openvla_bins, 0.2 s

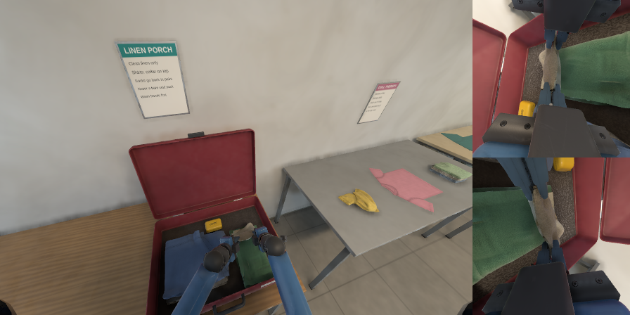R 102 391 809, -19 24 95, -23 -95 19, 8. L 2 413 787, 38 12 92, 16 97 -19, 8. Base. Head 0 38. Camera 916, 0 -79 -61

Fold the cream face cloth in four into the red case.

131 143 127 121 129 126 13 131 142 128 121 129 127 12 128 128 128 128 128
